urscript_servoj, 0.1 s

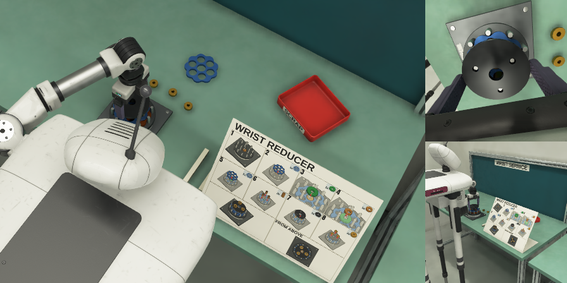R joints -101 98 77 126 75 96 63, 541 222 107, 0 0 -100, 100 -1 0, 99. Torso joints 595. Base. Camera -302 -385 1791, 44 18 -88, 50 -86 7
servoj([-1.7565, 1.7179, 1.3375, 2.1993, 1.3094, 1.6708, 1.1049])
rq_move(24)
set_torso([0.595])
set_base([0.000, 0.000, 0.0000])

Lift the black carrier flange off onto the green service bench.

servoj([-1.7544, 1.7358, 1.3057, 2.1846, 1.2773, 1.6892, 1.1084])
rq_move(47)
set_base([0.000, 0.000, 0.0001])
